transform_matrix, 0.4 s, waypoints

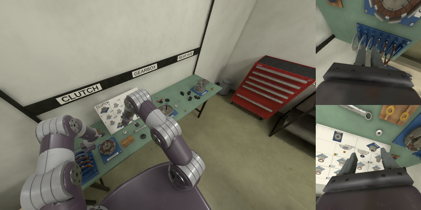R 584 -48 171, 44 11 -89, -60 78 -20, 69. L 510 266 139, 22 45 -86, -95 -11 -30, 19. Base. Camera 15 -37 896, 61 -32 -72, -47 -88 0
right matrix: -0.666 -0.599 0.444 0.584 -0.621 0.775 0.114 -0.048 -0.412 -0.199 -0.889 0.171; gripper: 0.069
left matrix: 0.230 -0.947 0.224 0.510 -0.886 -0.109 0.450 0.266 -0.402 -0.302 -0.865 0.139; gripper: 0.019
base: 0.000 0.000 0.000

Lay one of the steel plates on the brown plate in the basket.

right matrix: -0.667 -0.599 0.443 0.583 -0.621 0.775 0.114 -0.048 -0.412 -0.199 -0.889 0.170
left matrix: 0.155 -0.983 -0.094 0.522 -0.852 -0.181 0.490 0.319 -0.499 0.004 -0.866 0.140; gripper: 0.023
